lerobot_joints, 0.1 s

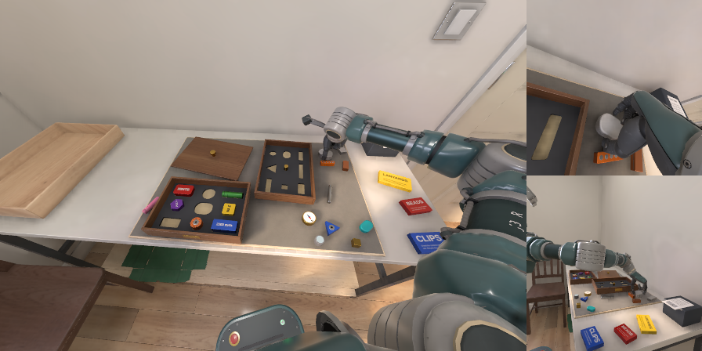R joints 89 67 -99 95 51 -70 80, 588 -406 32, 0 0 -100, 74 -67 0, 32, tips 15 14 124, 15 79 125, 6 44 74, -10 40 66, -22 39 59. Torso joints 572. Base. Head -14 49. Camera 129 -24 510, 64 -16 -76, -25 -97 0
{"j1.pos": 88.7, "j2.pos": 67.2, "j3.pos": -99.0, "j4.pos": 94.7, "j5.pos": 51.4, "j6.pos": -70.1, "j7.pos": 79.9, "grip.pos": 33, "thumb_x.pos": 14.6, "thumb_y.pos": 14.3, "thumb_z.pos": 123.9, "index_x.pos": 15.0, "index_y.pos": 78.9, "index_z.pos": 125.3, "middle_x.pos": 6.4, "middle_y.pos": 43.7, "middle_z.pos": 74.1, "ring_x.pos": -9.7, "ring_y.pos": 40.2, "ring_z.pos": 65.7, "little_x.pos": -21.6, "little_y.pos": 38.8, "little_z.pos": 59.2, "t1.pos": 572.0, "forward.pos": 0.0, "left.pos": 0.0, "turn_left.pos": 0.0, "pan.pos": -14.4, "tilt.pos": 48.9}

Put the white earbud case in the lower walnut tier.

{"j1.pos": 88.7, "j2.pos": 67.2, "j3.pos": -99.0, "j4.pos": 94.7, "j5.pos": 51.4, "j6.pos": -70.1, "j7.pos": 79.9, "grip.pos": 29, "thumb_x.pos": 14.6, "thumb_y.pos": 19.3, "thumb_z.pos": 123.9, "index_x.pos": 15.0, "index_y.pos": 72.8, "index_z.pos": 125.3, "middle_x.pos": 6.4, "middle_y.pos": 43.5, "middle_z.pos": 73.7, "ring_x.pos": -9.8, "ring_y.pos": 40.1, "ring_z.pos": 65.1, "little_x.pos": -21.0, "little_y.pos": 38.8, "little_z.pos": 58.4, "t1.pos": 572.0, "forward.pos": 0.1, "left.pos": 0.0, "turn_left.pos": 0.0, "pan.pos": -14.3, "tilt.pos": 48.9}
